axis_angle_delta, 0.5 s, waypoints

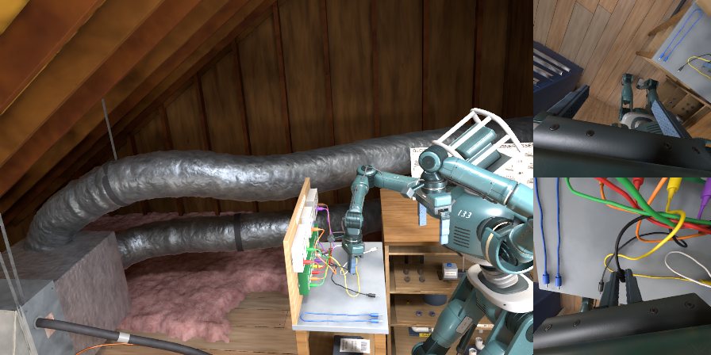R 439 -186 94, 10 2 -99, 6 -100 -2, 13. L 331 251 448, 0 0 -100, 0 -100 0, 110. Base. Camera 886 1316 1038, -10 -94 -32, -98 14 -11

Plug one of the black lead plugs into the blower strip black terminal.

right position: -2.5 -5.0 4.9; rotation: -0.10 0.24 0.97 32.4; gripper: 0.0
left position: 0.0 0.0 0.0
base: 0.0 0.0 0.0
